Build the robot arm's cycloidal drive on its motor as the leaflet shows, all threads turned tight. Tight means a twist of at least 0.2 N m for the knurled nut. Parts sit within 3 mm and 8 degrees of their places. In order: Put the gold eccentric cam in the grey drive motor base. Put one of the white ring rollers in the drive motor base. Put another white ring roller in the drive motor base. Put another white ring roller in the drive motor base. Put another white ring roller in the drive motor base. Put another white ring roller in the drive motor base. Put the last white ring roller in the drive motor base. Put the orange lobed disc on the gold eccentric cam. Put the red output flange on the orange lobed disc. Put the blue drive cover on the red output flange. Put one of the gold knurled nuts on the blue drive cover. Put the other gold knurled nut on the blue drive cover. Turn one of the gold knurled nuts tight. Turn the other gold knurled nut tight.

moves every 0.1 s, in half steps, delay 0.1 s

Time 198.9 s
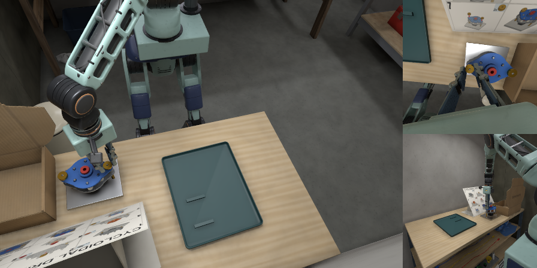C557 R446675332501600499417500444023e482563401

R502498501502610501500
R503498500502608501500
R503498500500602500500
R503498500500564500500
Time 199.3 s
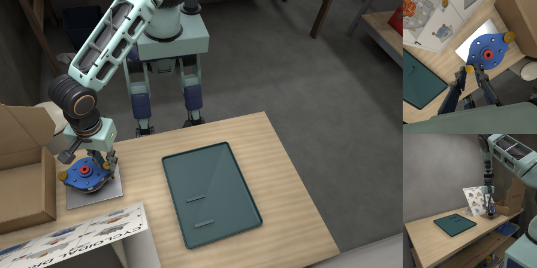C557 R446675332500600500403500522023e489567399

hold
hold
hold
R500498500500500500510
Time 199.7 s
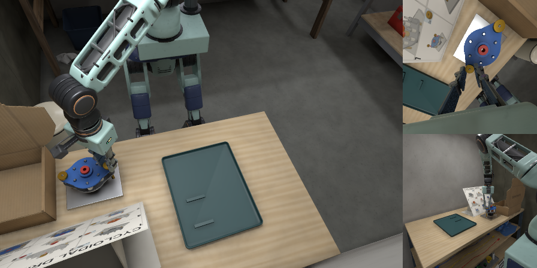C557 R446675332500600499409501541023e492568398

R500498500500500500507
R500500500
hold
R500500500502476501500
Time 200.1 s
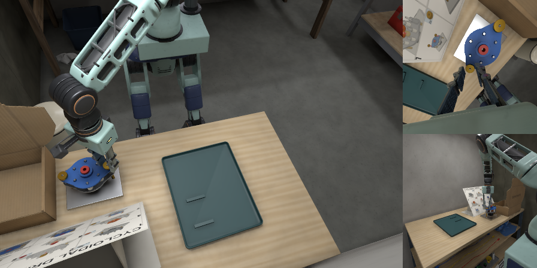C557 R446675332500600499409501541031e492568398

R499500502500434500500
R497500500500406500500
R496500502500398500500
R498500499498396499500
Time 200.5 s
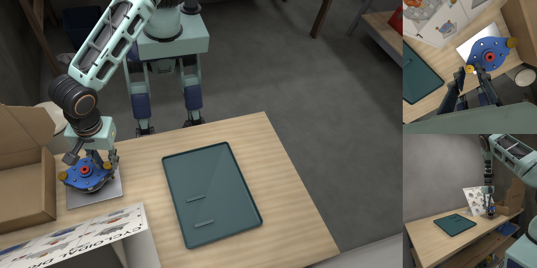C557 R446675332500600500400500490030e488566399

R499500502498396499500
R500500500500396500500
R498500499500398500500
R498500499500398500500
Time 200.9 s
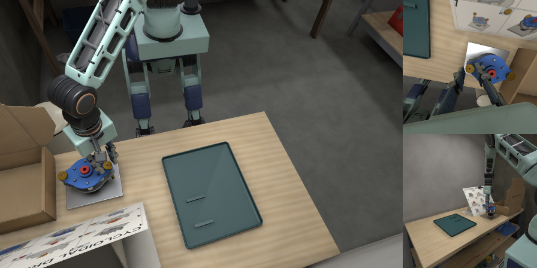C557 R446675332500600500437500422030e481563401

R498500499500396500500
R501500498500396500500
R500500497501398498500
R500500497500398497500
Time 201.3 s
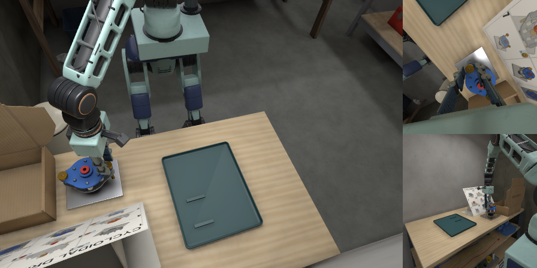C557 R446675332500600500510500401030e475561402

R501500498498396499500
R501500498500396500500
R501500498500396500500
R500500500500398500500
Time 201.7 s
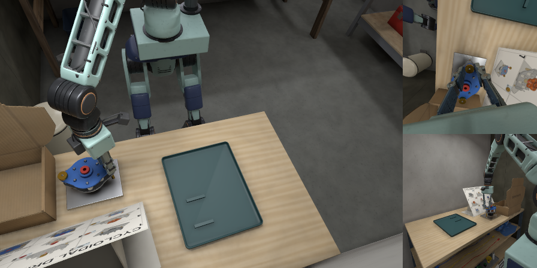C557 R446675331500600500578500437031e469560403

R502498501500398500500
R503498500500398500500
R501500498500398500500
R502502501501398498500
